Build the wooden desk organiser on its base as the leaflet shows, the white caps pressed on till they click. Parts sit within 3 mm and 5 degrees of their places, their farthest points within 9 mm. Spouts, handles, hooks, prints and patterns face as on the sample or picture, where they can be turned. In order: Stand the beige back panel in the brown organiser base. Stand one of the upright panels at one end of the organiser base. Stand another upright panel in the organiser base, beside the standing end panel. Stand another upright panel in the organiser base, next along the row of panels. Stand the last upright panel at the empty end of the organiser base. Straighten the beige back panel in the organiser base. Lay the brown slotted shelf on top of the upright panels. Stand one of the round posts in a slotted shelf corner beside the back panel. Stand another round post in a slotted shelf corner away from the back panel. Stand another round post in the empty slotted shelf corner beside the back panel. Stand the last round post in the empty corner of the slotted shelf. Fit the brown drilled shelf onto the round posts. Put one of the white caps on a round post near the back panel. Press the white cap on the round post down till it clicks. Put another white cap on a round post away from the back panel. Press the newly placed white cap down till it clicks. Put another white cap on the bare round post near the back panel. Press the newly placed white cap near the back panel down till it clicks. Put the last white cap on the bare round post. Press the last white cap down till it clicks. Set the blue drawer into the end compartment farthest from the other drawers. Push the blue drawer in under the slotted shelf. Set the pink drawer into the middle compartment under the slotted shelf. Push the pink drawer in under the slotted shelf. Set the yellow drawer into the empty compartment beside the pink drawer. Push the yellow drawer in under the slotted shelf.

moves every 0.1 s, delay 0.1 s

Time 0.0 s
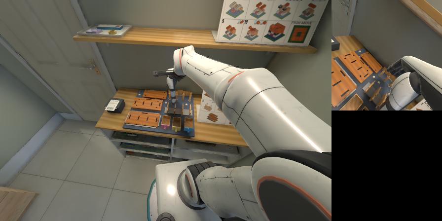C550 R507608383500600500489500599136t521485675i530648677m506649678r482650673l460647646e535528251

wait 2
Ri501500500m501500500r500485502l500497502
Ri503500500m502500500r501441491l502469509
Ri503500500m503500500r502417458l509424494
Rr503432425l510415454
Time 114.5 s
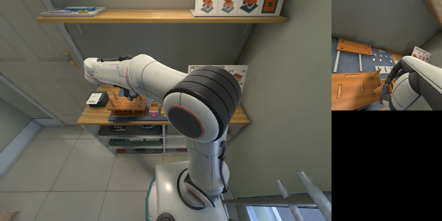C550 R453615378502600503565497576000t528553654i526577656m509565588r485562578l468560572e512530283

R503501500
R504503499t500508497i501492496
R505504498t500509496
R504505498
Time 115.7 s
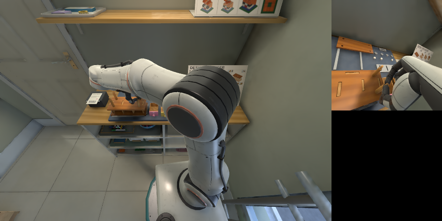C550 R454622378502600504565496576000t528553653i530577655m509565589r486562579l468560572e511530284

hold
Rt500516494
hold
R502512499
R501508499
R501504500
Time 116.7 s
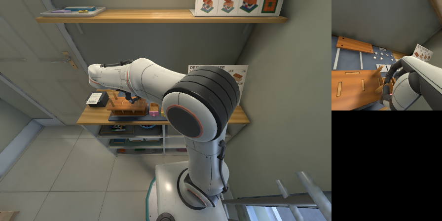C550 R454621378502600503565497576000t526553653i530577656m509565589r486562579l468560572e512530283

Rt501498499i501502499
Rt500498500i500502500
Rt500497500i500502500
Rt499494501i499508501m500498506r500497504l501498505
Ri497510501m500499508r500498504l500499505
Rt498497501i497506501m500499508r500497509l500498506
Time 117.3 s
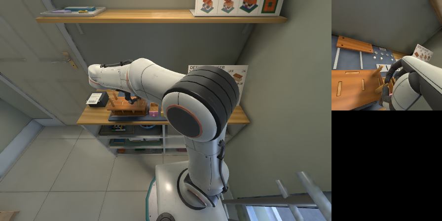C550 R454621378502600503565497576003t526548653i530583655m509564590r486561581l469559573e512531283

Rt499499501i497502501m499500508r500499506l502496505
R501495500t499495501i497503500m499499507l502497505
R501488500t499490501i497509500m500499506r500500503l501498504
R501481502500499500500t499496500i498504500m500499504r500500503
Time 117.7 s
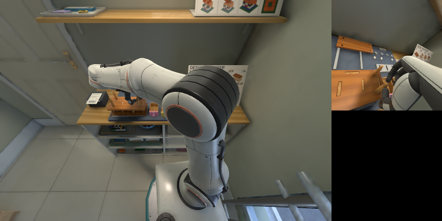C550 R454621378502600503565497576011t525544654i526590656m509563602r486558589l470555581e512530283

R500477506500498500500t499494500i499506500m500500502r500500503l500500502
R498480517500495500500t498491505i498509505r500500503l501501502
R495490533500491500500t495487514i497514516r500499502
R493500545499489501500t498486519i498516520
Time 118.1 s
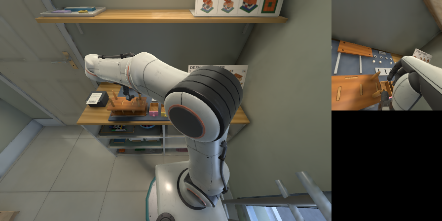C550 R453612382502600503562496579025t523534656i523599658m509562605r486558593l470555584e512530284

R493507552499487501500t502484515i500512513
R493510555500486501500t502483508i501514505
R492512555501486501500t501484502i500517501
R491511554501486502500t503485500i500515500
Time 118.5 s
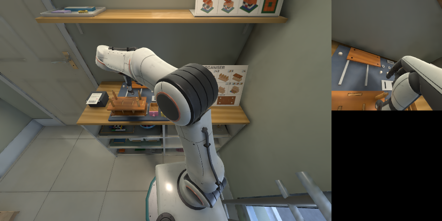C550 R450615403502600500546499589056t523513676i522619678m509562605r486557594l470556584e507535295

R492511554501486502500t503490500
R492511555502486502500t498495500
R492512554502487502500
R492514552501487502500
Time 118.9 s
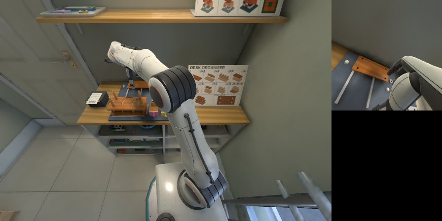C550 R446620427502600499526500597078t524499677i522634678m509562605r486557594l470556585e501544310

R493518550501487502500
R494520543502489502500
R495519533502492502500
R496520524502494501500
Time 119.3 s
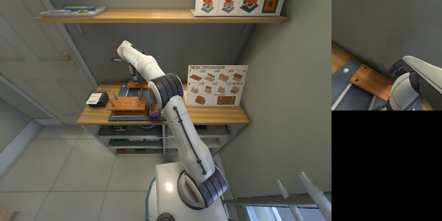C550 R443628448501600498507502600078t521499677i522634678m509562605r486557594l470556585e497560326

R497524518502496501500
R498524511501497501500
R500521505
R500513501
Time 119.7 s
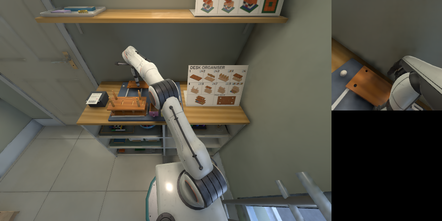C550 R442638457501600499500501600078t521499677i522634678m509562605r486557594l470556585e496570333

R500505499
hold
R501499499
hold
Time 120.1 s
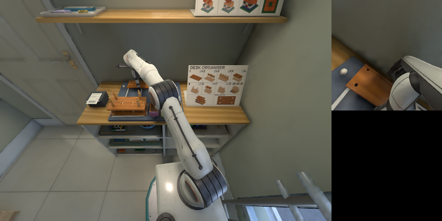C550 R442641457501600500500501600078t521499677i522634678m509562605r486557594l470556585e496570333

R501503500
R501509500500501501500
R501513499
R501513499
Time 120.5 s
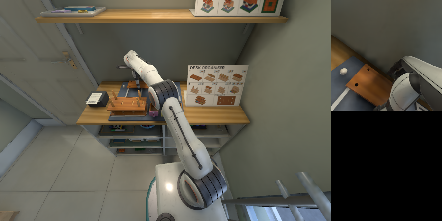C550 R442644457500600499500501600078t521499677i522634678m509562605r486557594l470556585e496571333

R500509499
R501504499
hold
hold
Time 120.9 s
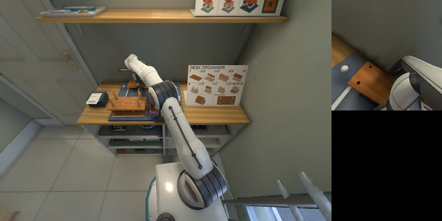C550 R441648457500600499500501600078t521499677i522634678m509562605r486557594l470556585e495572334

Rt500505500i500493500
hold
Rt500505500i500494500
Rt500505500i500493500
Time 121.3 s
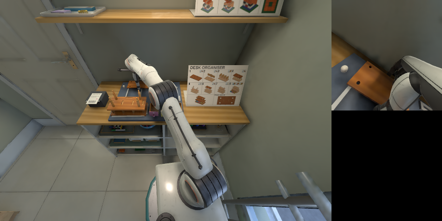C550 R441648457500600499500501600070t521503677i522627678m509562605r486557594l470556585e495571334

Rt500505500i500493500
Rt500505500i500498500
Rt500506500i500493500
Rt501517500i501482500m500500496r500501496l500500497
Rt501528499i502470498r500500496l501500496
Rt501531498i502468497m500500495r500500496
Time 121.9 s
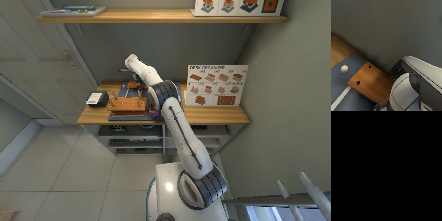C550 R441648457500600499500501600064t522507677i521623678m509562604r486557593l470556584e495571334

Rt501534498i502467497m500500495r500500496l501501496
Rr500500496
Rm500500496r500501496l500501497
Rm500500496r500501496l500501497
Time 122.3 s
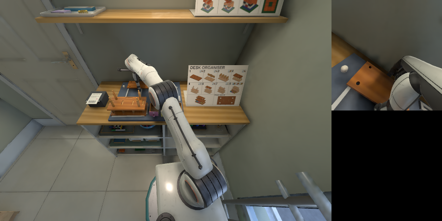C550 R441648457500600500500500600063t521507677i521622678m509562598r486557587l470557578e495571334

hold
R501494499m500500496r500501496l500501497
R501486499m500500496l500501497
R500473497
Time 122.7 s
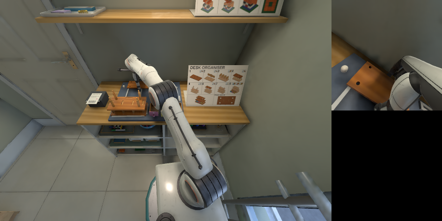C550 R442648457500600499500501600063t521507677i521622678m509562593r486558583l470558575e496571334

R500461492m500502498r499502498l500501498
R499455485
R498455477
R497460469500500499500
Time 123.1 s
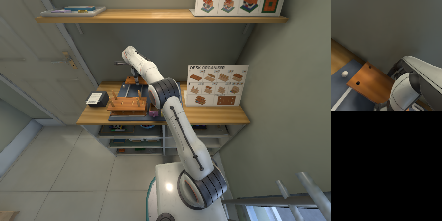C550 R441633454499600500501500600064t521507677i521622678m509564589r486560580l469559572e496566330

R496466463
R496471458
R496476455
R495480453
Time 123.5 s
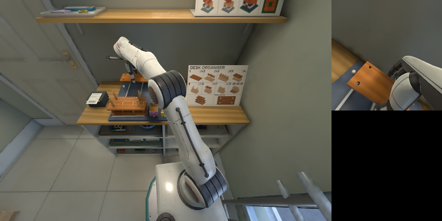C550 R439618439500600501501499600064t521507677i521622678m509564589r486560580l469559572e499551318

R494483451
R494486450
R494487449
R495488449
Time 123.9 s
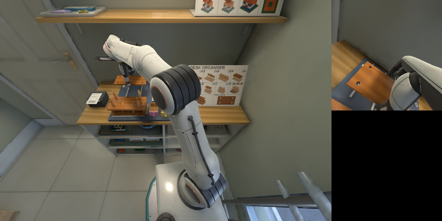C550 R436611419500600501501499600064t521507677i521622678m509564589r486560580l469559572e504539303

R495488450
R494491452
R495495455
R496502465
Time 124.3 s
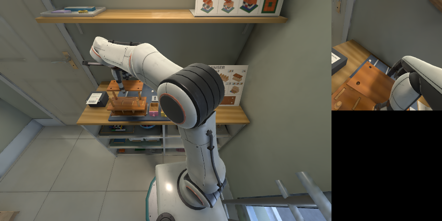C550 R433606398500600501501499600064t521507677i521622678m509564589r486560580l469559572e510532289

R498509480
R500510491
R501506497
hold
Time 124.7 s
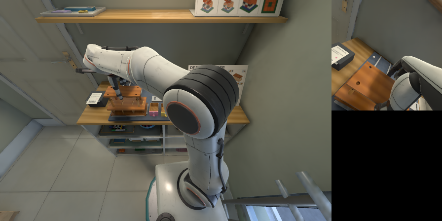C550 R431609388500600501501499600064t521507677i521622678m509564589r486560580l469559572e512531285

hold
hold
R500502499
R500505499500499501500
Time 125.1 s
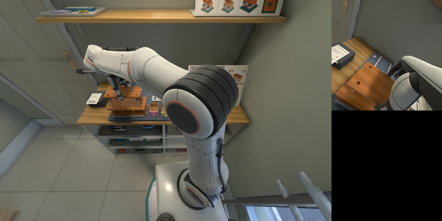C550 R431609387500600500501500600064t521507677i521622678m509564589r486560580l469559572e512531285

R500507499
R501507500
R501508499
R501508499
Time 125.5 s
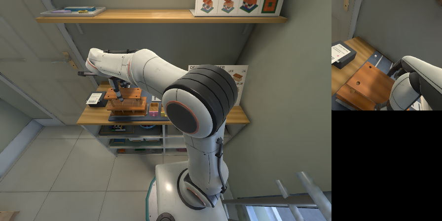C550 R431613387500600500500500600064t521507677i521622678m509564589r486560580l469559572e512531285

R501508499
R501508499
hold
R501500499
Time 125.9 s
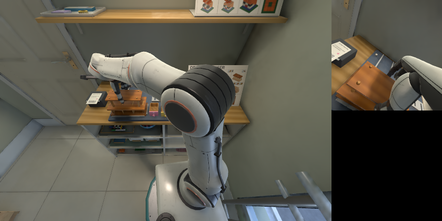C550 R431617387500600500500500600064t521507677i521622678m509564589r486560580l469559572e511531286

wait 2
Rt500517500i501483500
Rt500499500i500499500
Ri500501500
Rt500499500i500501500
Rt500499500i500501500
Rt500498500i500502500
Rt500494500i500508500m500498506r500500504l501498504
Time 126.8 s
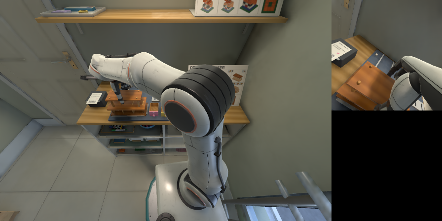C550 R431617387500600500500500600069t521504677i520625678m509564589r486560580l469559572e511531286

Rt501496500i501507500m500499508r500498505l500498505
Rt501499500i501504500m500500508r500496506l501498508
Rt500502500m500500508r500498507l501498506
R501495500m500499507r500499506l500500504
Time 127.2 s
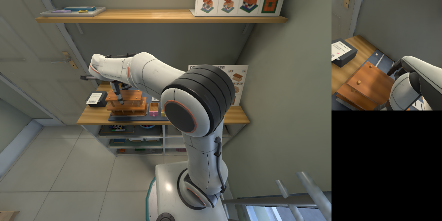C550 R431617387500600500500500600075t521501677i521632678m509563598r486557586l469557579e511531286

R501487500t500501500m500499506r500501505l500500502
R501481499r500500503l501500502
R501480499r500500503l501500502
R501485499l501500502
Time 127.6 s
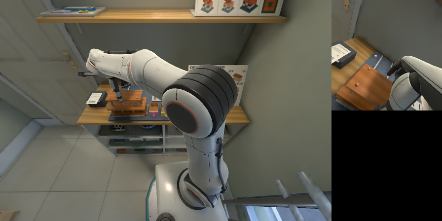C550 R431612387499600500500500600074t521502677i521632678m509562605r486557592l469556583e512531285

Rl500499502
R501498500
R501499500
Rl501500500
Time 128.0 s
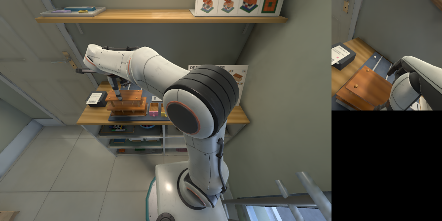C550 R431609388500600500500500600074t521502677i521632678m509562605r486557594l469555585e512531285

Rt500499500m500500501
Rt500496500i503505500m499501516
Rt500490500i507506501m498516545
Rt500487499i508514499m499558565
Rt500488499i508508500m501575552
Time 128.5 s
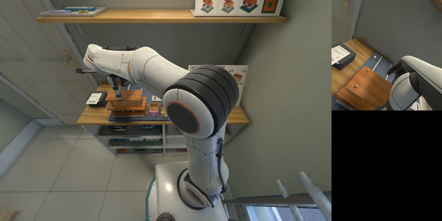C550 R431609387500600500500500600082t521497677i525636678m508563627r486557594l470555585e512531285

Rm502559522
Rt500497499i503504499m502534502
Rm501516499
hold
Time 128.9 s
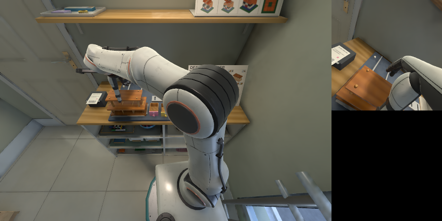C550 R431609388500600500500500600136t521485675i533645678m509641678r486557594l470555585e512531285

hold
hold
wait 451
B501504500
B502516500
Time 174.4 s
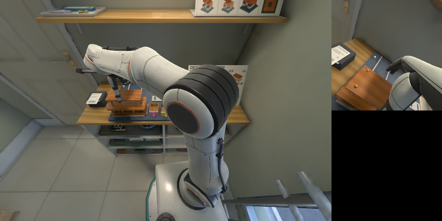C550 R431609387500600500500500600136t521485675i533649677m509649678r486557594l470555585e512531285

B504532500
B505545500
B506550500
B505547500
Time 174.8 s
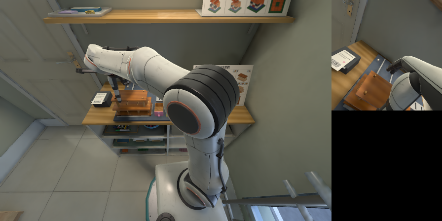C550 R431609387499600500500500600136t521485675i533649677m509649678r486557594l470555585e512531285

B504537501
B502522501
hold
hold
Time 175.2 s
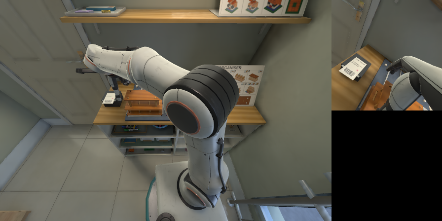C550 R431609388500600500500500600136t521485675i533649677m509649678r486557594l470555585e513531285

hold
hold
hold
hold
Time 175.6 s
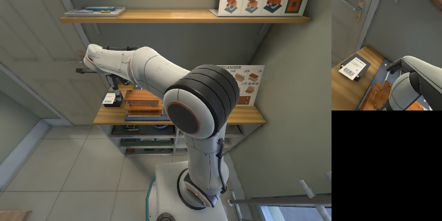C550 R431609387500600500500500600136t521485675i533649677m509649678r486557594l470555585e512531285

hold
hold
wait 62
R501494503t500509502i500494501m500497500
R501491510500499500500t500514502i500488501m500491500
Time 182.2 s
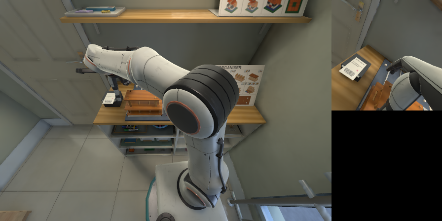C550 R431609387500600500500500600136t521485675i533649677m509649678r486557594l470555585e512531285

R502494525500498500500t500517501i500485501m500487500
R503500538500497500500t500512500i500487500m500487500
R503504546500497500500t500511500i500488500m500487500
R503505548501497501500t500512500i501488500m500487500
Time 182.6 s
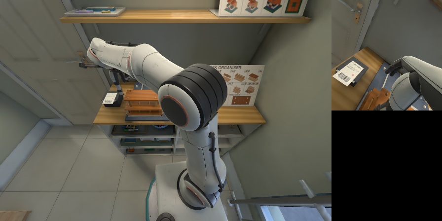C550 R431607398500600499497501600110t521503677i533632678m509636678r486557594l470555585e509533291

R503505549501496501500t500514500i501488500m500488500
R503505549501496501500t500511500i500488500m500488500
R502507549501497501500t500510500i500488500m500488500
R502510548502497501500t500509500i500488500m500488500
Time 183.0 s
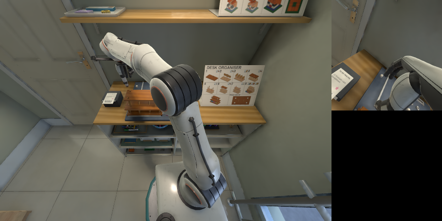C550 R432610419500600499491501600079t521518677i534616678m509620678r486557594l470555585e503541305

R503515547502497500500t500509500i500488500m500488500
R503519543502497501500t500509500i500488500m500488500
R502521535501498501500t500509500i500488500m500488500
R502521526501498501500t500510500i500488500m500488500
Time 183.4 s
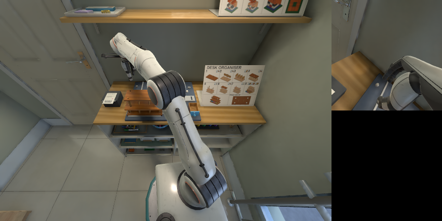C550 R433616439501600499486501599052t521529677i534600678m509604678r486557594l470555585e498554320

R501521519t500510500i500495500m500488500
R501521515502499501500t500511500i500495500m500495500
R501523511t500504500i500497500m500495500
R501525509t500504500
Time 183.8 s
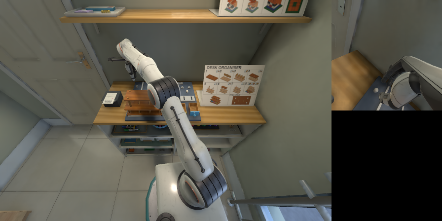C550 R433626449500600499483501599027t521541677i534590678m509590678r486557594l470555585e496564328

R501526506t500502499i500498499r500500499l500500499
R501526504t500507498i499496499m500497499r500501497l500501497
R501521501t500501500i499500500m500499500r500501500l501500500
R501517499i500501501r500500501l500500501
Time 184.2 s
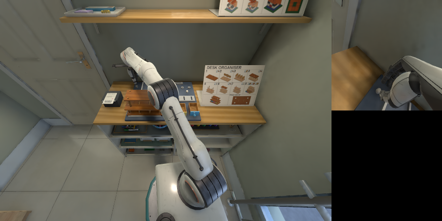C550 R434638453500600500483500599019t522546676i534586677m509587678r486557593l470556583e495568331

R501508499m500501501
Rm500501500
hold
hold
